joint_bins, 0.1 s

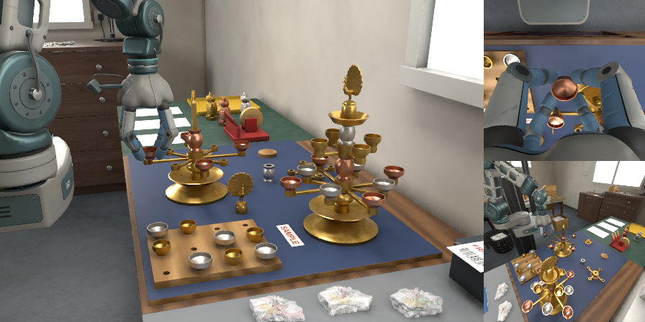R joints 67 -115 9 124 0 48 3, 332 73 162, 0 -1 -100, 71 70 -1, 35, tips 0 -26 157, 27 0 157, 0 28 157, -27 0 157. Torso joints 586. Base. Camera 270 -872 460, 25 91 -33, 96 -27 0

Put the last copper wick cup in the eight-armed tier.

119 128 133 119 128 132 137 32 128 128 128 128 128 128 128 128 128 128 128 128 128 128 128 128
